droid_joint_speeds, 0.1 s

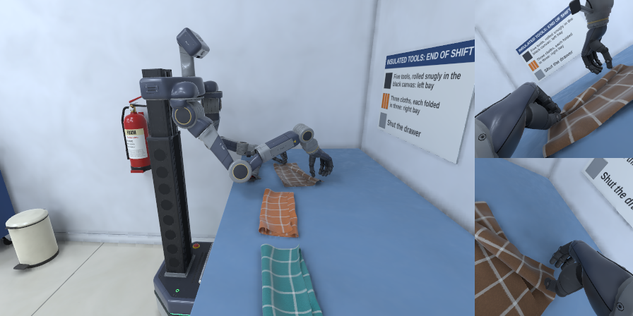R joints 5 44 -24 71 29 -77 -14, 614 -61 859, -1 3 -100, 83 56 0, 30, tips 15 25 124, 21 71 125, 4 71 125, -13 72 122, -27 74 110. L joints 101 31 -141 112 -63 -39 88, 478 129 856, 71 -8 -70, -70 1 -72, 0, tips 15 -39 125, 21 -51 126, 4 -50 126, -13 -47 122, -27 -49 109. Torso joints 541. Base. Camera 389 -1168 1282, -12 95 -30, 99 11 -4

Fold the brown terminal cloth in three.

[0.01, -0.05, 0.01, -0.10, 0.09, 0.09, -0.17, 0.67, 0.000, 0.000, 0.000, 0.000, 0.000, 0.000, 0.000, 0.000, 0.000, 0.000, 0.000, 0.000, 0.000, 0.000, 0.000, 0.00, 0.00, 0.00, 0.00, 0.00, 0.00, 0.00, 1.00, 0.000, 0.000, 0.000, 0.000, 0.000, 0.000, 0.000, 0.000, 0.000, 0.000, 0.000, 0.000, 0.000, 0.000, 0.000, 0.000, 0.000, 0.000, 0.00]
